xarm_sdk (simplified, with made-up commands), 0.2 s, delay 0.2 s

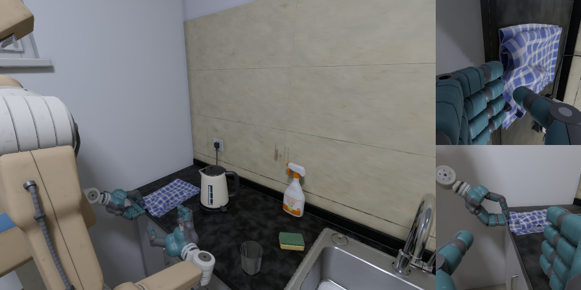R 381 -65 926, 31 95 -4, 95 -31 -1, 109, tips 0 -69 181, 43 66 184, 14 66 184, -14 66 184, -43 66 184. L 459 263 839, 79 -11 -61, 60 -8 79, 13, tips 0 21 180, 43 -18 184, 14 -18 184, -14 -18 184, -43 -18 184. Camera -59 -652 1515, 76 55 -34, 58 -81 -3
right.set_servo_cartesian([380.6, -65.0, 926.0, -171.6, -87.9, 63.3])
right.set_gripper_position(595)
right.move_thumb(0.0, -68.8, 180.5)
right.move_index(42.7, 66.4, 183.6)
right.move_middle(14.2, 66.4, 183.6)
right.move_ring(-14.2, 66.4, 183.6)
right.move_little(-42.7, 66.4, 183.6)
left.set_servo_cartesian([459.2, 262.9, 839.5, 127.4, 0.4, 82.2])
left.set_gripper_position(71)
left.move_thumb(0.0, 20.9, 180.0)
left.move_index(42.7, -17.9, 183.5)
left.move_middle(14.2, -17.9, 183.5)
left.move_ring(-14.2, -17.9, 183.5)
left.move_little(-42.7, -17.9, 183.5)

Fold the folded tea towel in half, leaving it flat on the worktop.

right.set_servo_cartesian([380.6, -64.9, 925.9, -171.5, -87.9, 63.2])
right.set_gripper_position(598)
right.move_thumb(0.0, -69.4, 180.4)
right.move_index(42.7, 66.6, 183.7)
right.move_middle(14.2, 66.6, 183.7)
right.move_ring(-14.2, 66.6, 183.7)
right.move_little(-42.7, 66.0, 183.0)
left.set_servo_cartesian([428.7, 270.9, 850.8, 129.1, 0.3, 81.7])
left.move_thumb(0.0, 21.0, 179.8)
left.move_index(42.7, -17.7, 183.7)
left.move_middle(14.2, -17.8, 183.4)
left.move_ring(-14.2, -18.2, 183.1)
left.move_little(-42.7, -17.7, 183.7)
